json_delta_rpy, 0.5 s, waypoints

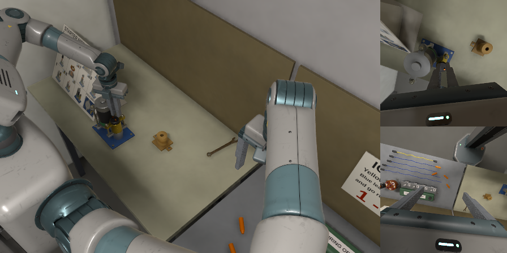R 424 -429 537, 0 0 -100, 0 100 0, 128. L 497 312 156, 0 0 -100, 45 -89 0, 15. Base. Camera 11 -585 1202, 47 45 -76, 69 -72 1

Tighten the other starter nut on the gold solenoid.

{"right": {"position": {"x": 0.3, "y": 0.3, "z": 0.0}}, "left": {"position": {"x": -55.3, "y": 3.8, "z": -19.3}, "rotation": {"roll": 0.0, "pitch": -0.1, "yaw": 22.4}}, "base": {"forward": 0.0, "left": -0.1, "turn_left": 0.0}}
